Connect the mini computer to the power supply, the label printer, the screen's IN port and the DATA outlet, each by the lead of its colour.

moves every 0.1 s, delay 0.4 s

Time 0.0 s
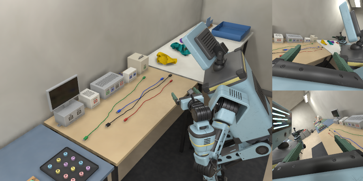C533 R600698680432507427433535566110e677760726 L563696537478507597597488523110e588769475

hold
R500497500 L500497500
R501491500e499493500 L501491500e505491496
R501484500e498486499 L501484500e509482494
R501477500e498479500 L501478499500500501500e509476494
R500473500500500501500e498475503 L500474499e505472493
R500474500e499475503 L500474500e504473493
R500477499e500477502 L500476500e503475495
R500480500e500479500 L500479500e504478497
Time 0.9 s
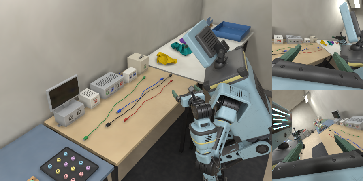C533 R600694680432507427433534566110e677757726 L563692537478507597597488523110e589764473

R500480500e499480500 L500480500e504479498
R500480500e499480500 L500480500e504479498
R499481500e499480500 L500481500e504479498
R499483500500500499500e500482499 L499484500e505482499
R499489501e500488496 L499489501500500499500e507487501
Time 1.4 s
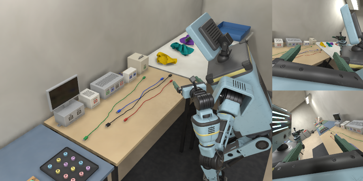C533 R600679680432506427432534566110e676744727 L563678537478506597597489523110e592750470

R499497501 L499496501e505494501
R499501500 L499501500
hold
hold
hold
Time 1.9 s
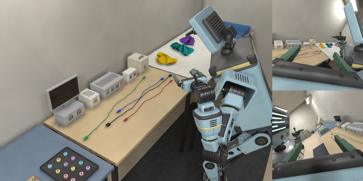C533 R600671680432507427433534566110e676735727 L563670537478507597597488523110e594740470

B500501499
L500499500 B503504496
B507509491
B512515485
B516520480
B519524475
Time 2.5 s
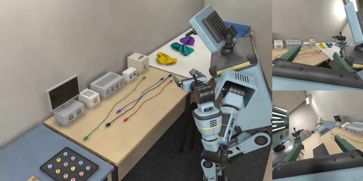C533 R600672680432507427433534566110e676735726 L563670537478507597597488523110e595740470

B522528471
B525532468
B527534466
B528535464
B528535463
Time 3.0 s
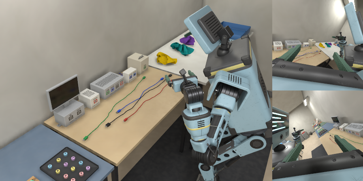C533 R597671678428507430436534569110e675735719 L553670537483507598598488518110e579740468

B528535464
B526533466
B525531468
B522528471
B519524475
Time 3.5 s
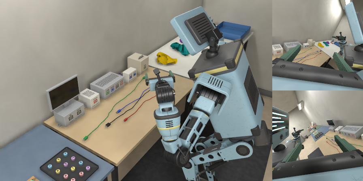C533 R589671672419507441447534577110e673735703 L526670539497507600599488504110e545740467

B515519480
B511514485
B507509491
hold
hold
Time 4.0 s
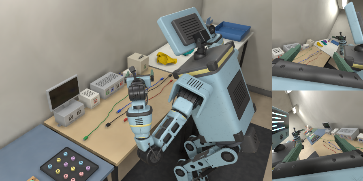C533 R582671668413507451456534583110e669735690 L504670544508507599599488493110e515740470

hold
hold
hold
hold
hold
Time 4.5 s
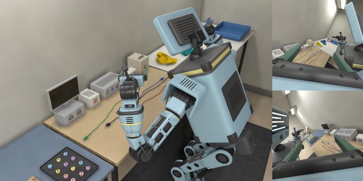C533 R580671668412507453458534584110e668735687 L499670545511507599599488490110e507740471

R500499501500500500460 L501499500500500500460
R498495504501500501460 L501496501500501499460
R496490509502500503460 L502491504500503498460
R493481518504500506460 L503484508500506496460
R490473527504501508460 L505478513501508493460
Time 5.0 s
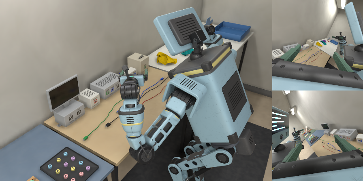C533 R580671668412507453458534584110e668735687 L499670545511507599599488490110e507740471

R488467535504502511462 L505474518502509490462
R487464540502503514500 L503475521503509488500
R487465544500504516500 L499478523504508487500
R487468546498505517500 L495482524505507486500
R487473546496506518500 L491486524506505485500
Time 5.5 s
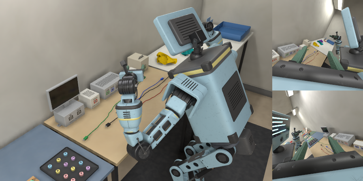C533 R578664675411502454456527586070e667728691 L500664549519505598597482482070e503733469

R486477545495506518500 L488491523506503485500
R485481543494506517500 L486495523506501485500
R484484541493507517500 L484497523506500485500
R481488539493507517500 L482500524505499485500
R479490538492507516500 L481504524505499485500
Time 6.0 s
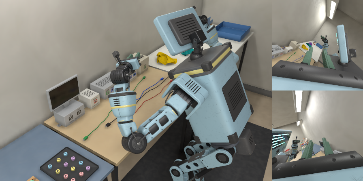C533 R571646698411476461457515589032e659722697 L499653561533492594586462467032e497721469

R476492536491508515500 L481507525505499485500
R474494533491509515500 L482510525505498485500
R471496530490509514500 L483513527504498484500
R470498528490510513500 L484516528504498484500
R469499525489510512500 L486519529503498484500
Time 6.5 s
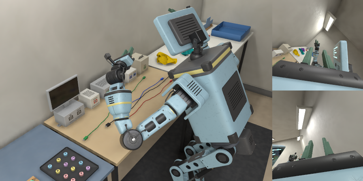C533 R562638721420446476463513592032e640728699 L490652574528473592572443461032e494724475

R468500522488511511500 L489521531502497484500
R469501519488511510500 L491523532501497485500
R469502516488512508500 L493526532501498485500
R470503514487513507500 L494529533500497484500
R472503511487513506500 L496530533498497484500
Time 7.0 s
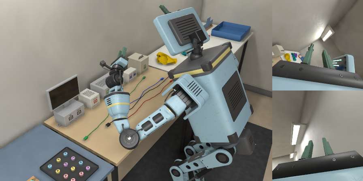C533 R547636737434425500475522594032e616734695 L481659588516460590554427458032e492730483

R475504508487512504500 L496532530496496485500
R478505506486512503500 L495534527495495486500
R482505505486513503500 L494535524493494487500
R485506503486513502500 L492536522491494487500
R488507502486513500500 L491537519490493489500
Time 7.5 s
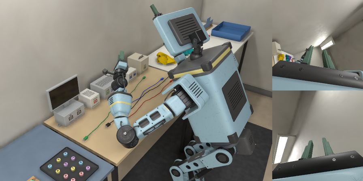C533 R532638745448419528489539592032e593736684 L477672605500456590535416459032e489731489

R492507502486512499500 L492537516489493490500
R496509501486512498500 L493537513487493491500
R498511500485512497500 L492537511487493492500
R499512499485511497500 L492536509486494493500
R501513498485510496500 L493534508486494493500
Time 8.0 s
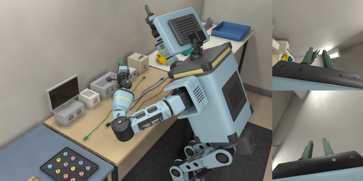C533 R521641748463430561509562578032e579734674 L473692619480471593515405473032e484721492

R504514497484509495500 L493532506486494494500
R507515497484509494500 L494532505486495495500
R509517497484508493500 L494531503485495495500
R510519496484507493500 L494530501485495495500
R511521495483506493500 L494528499485495496500
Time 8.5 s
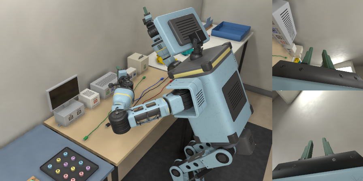C533 R519646748474448582525578557032e573732669 L469710625467494594503400495032e480714497

R512522495483506493500 L494526498485495496500e495481511
R513524494484505492500 L494524497484495496500e496482514
R515526494484504492500 L495523496484495496500e496484512
R515529494483503492500 L496522495485496495500
R515531493483502491500e494500489 L495520494485495495500
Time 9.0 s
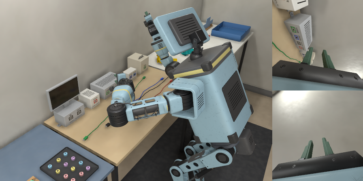C533 R524657745483481597543587524032e568731663 L465728626458525587492403524032e478707503

R516531492483502491500 L495517493485495496500
R516535492483502491500 L495517492485495496500
R515538492483501491500 L496516491485495496500
R515540490483500491500 L497514491485494496500
R514543489483500491500 L498513491486494495500
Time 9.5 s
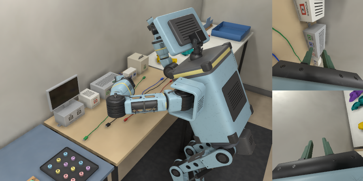C533 R532671742489513598557582495032e564731658 L463740624454551573480415548032e476699510

R514545489484499491500 L499511491486494495500
R513548489484499491500 L500511490485494495500
R512549488484498491500 L501510490485494496500
R511551486484498490500e504515488 L502509490486494496500
R510553485484497489500e505516486 L504509490486493496500
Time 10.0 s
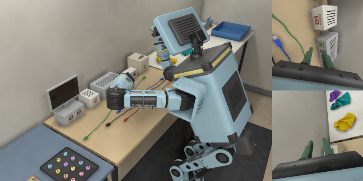C533 R540692736495544590569566471032e564734654 L461748620454572551468432567032e475693517

R509554483484497489500 L505510490486493496500
R509555483485497490500 L506509490485493496500
R509555482486496490500 L507510490485493497500
R509554481486495490500 L508509490485494497500
R508552479487495490500 L509510489485494497500e505497523
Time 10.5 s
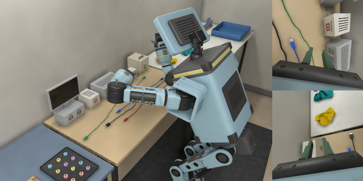C533 R546719729502569573581542458032e567743648 L462754614456586525455455577032e476690526

R508550479488496491500 L510510488486494498500e505499521
R507541482490497493500 L510510488486494499500
R505531486492497494500 L510510488486495499500
R503521490495497496500 L509508491488496500500
R502514494497498498500 L506505494492497500500
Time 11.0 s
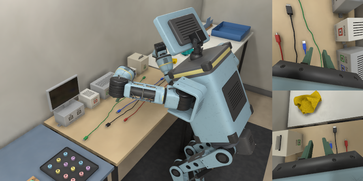C533 R551748719511584553589515458032e574754640 L466759609461592495444481580032e478689538

R501507497 L503503497
R501502498499500499500
L500500500500500500500
hold
R500501501500501500500 L500500500
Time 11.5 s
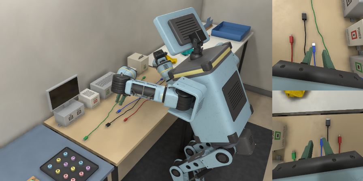C533 R553763712517589543592501461032e578759635 L471764604464589472437499578032e480691547

R501503499500503500500 L500503498500497500500
R502506497500506500500 L500507496500494500500
R502512495500511500500 L501512495500490500500
R502516495500514500500 L501515495500486500500
R502518496500514500500e505505500 L501518496500486500500
